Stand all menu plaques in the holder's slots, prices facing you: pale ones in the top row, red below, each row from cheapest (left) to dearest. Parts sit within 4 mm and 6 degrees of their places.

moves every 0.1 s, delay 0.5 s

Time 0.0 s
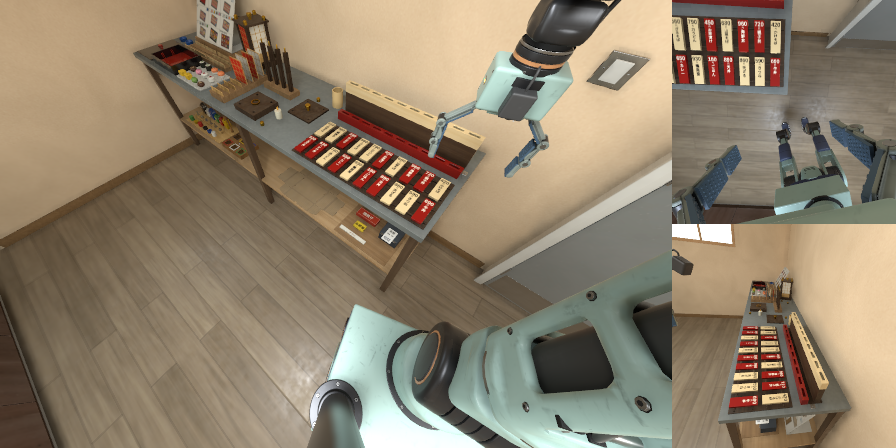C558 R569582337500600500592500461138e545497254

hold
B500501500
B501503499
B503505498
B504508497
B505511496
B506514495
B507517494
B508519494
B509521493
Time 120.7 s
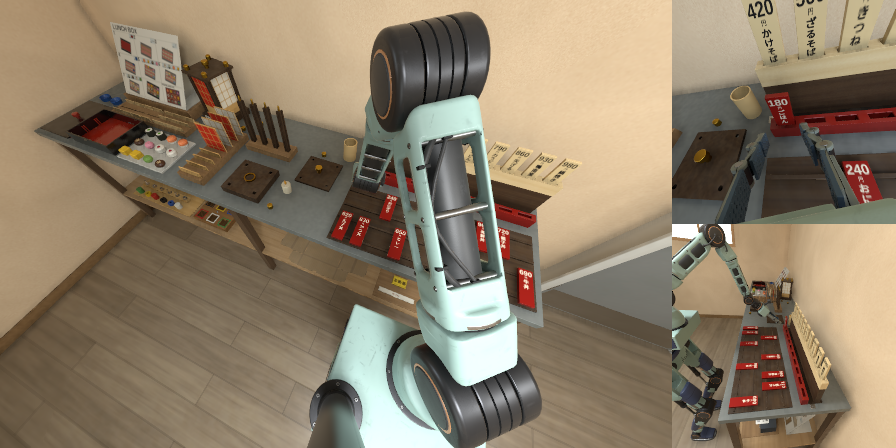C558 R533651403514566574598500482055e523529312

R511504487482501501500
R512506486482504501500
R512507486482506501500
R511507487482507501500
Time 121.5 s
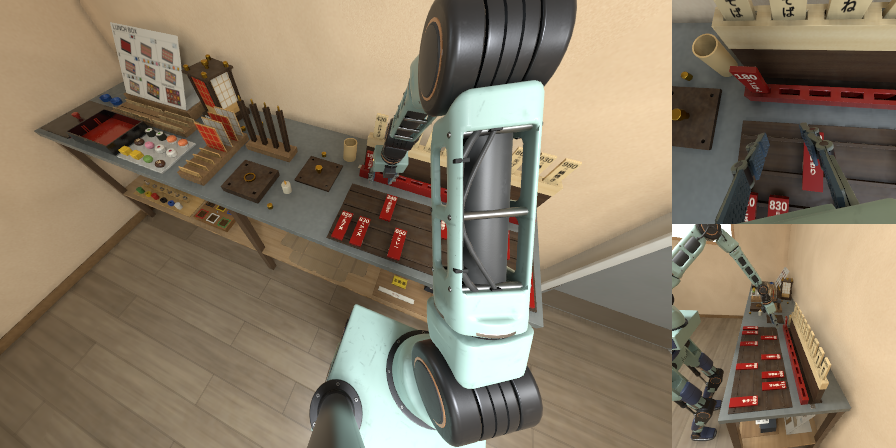C558 R544652392504594533600499491055e532522308

R511507490484508504500
R510508492484508505500
R509509494485508506500
R506509497485506506500
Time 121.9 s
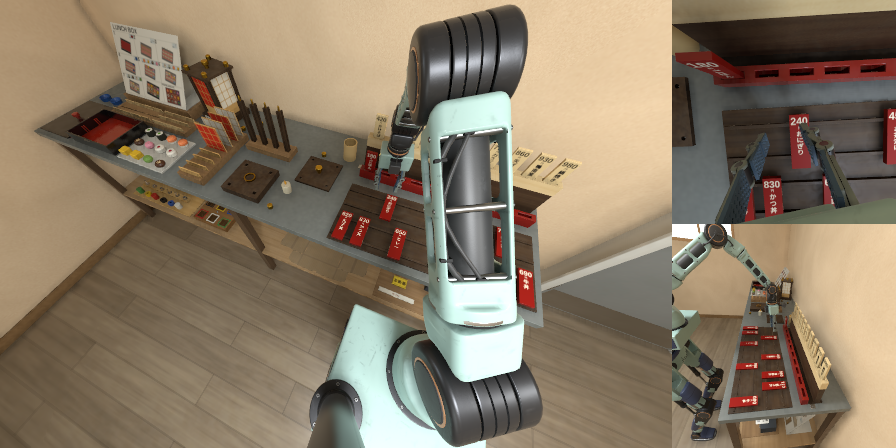C558 R549655386502600505598499478055e533531316

R504508499485505506500
R502506499491503504500
hold
R499499499500500500500
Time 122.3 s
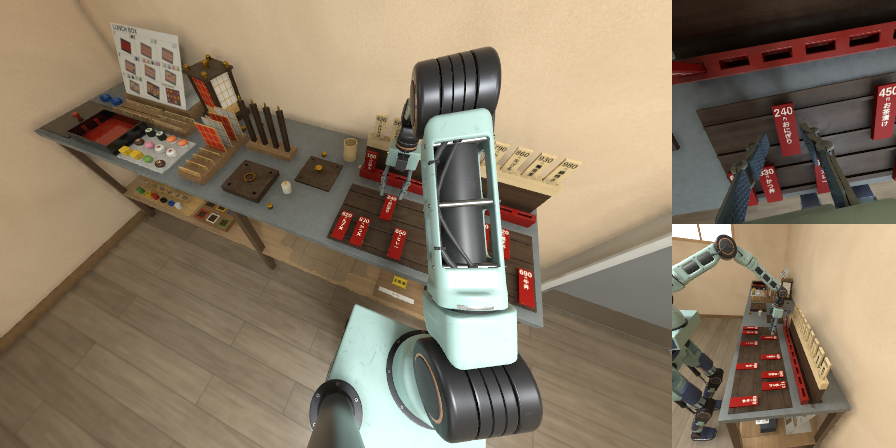C558 R553658383495599484595499468055e537540322

hold
hold
R499509500
R498519501
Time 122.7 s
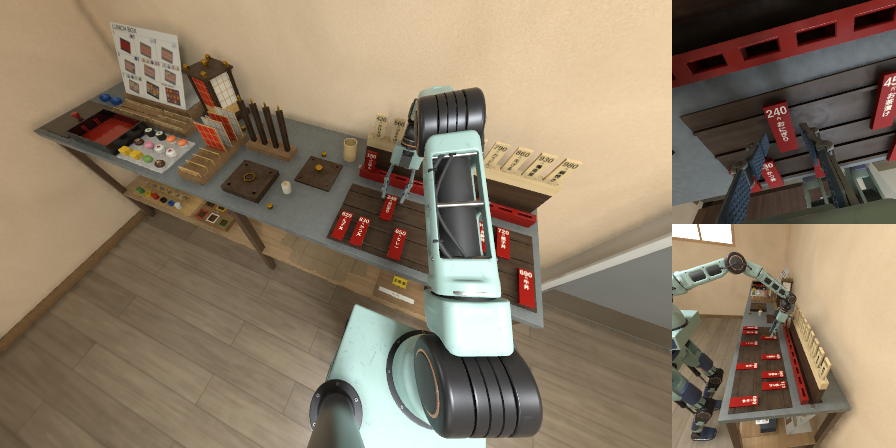C558 R555661382487594468593500462055e544554330

R498524501
R499521501
R500512500
hold
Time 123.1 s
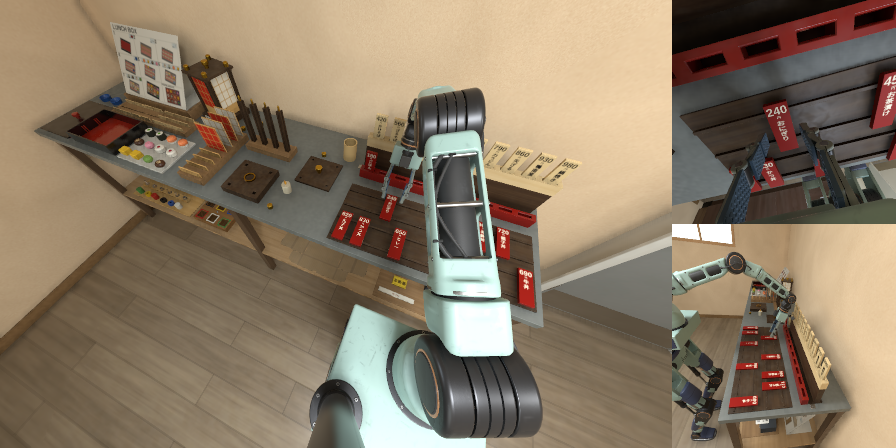C558 R555661382487594468593500462055e544554330

R500500500
hold
R500500500500500500460
R500500500500500500460
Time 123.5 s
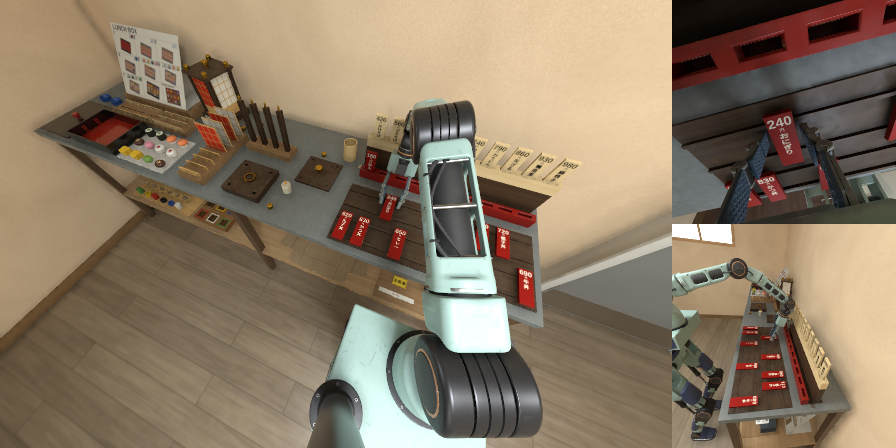C558 R554670382487594468593500462055e544560332

R500500500500500500460
R500500500500500500460
R500500500500500500490
R500500500500500500490
R500497500500500500490
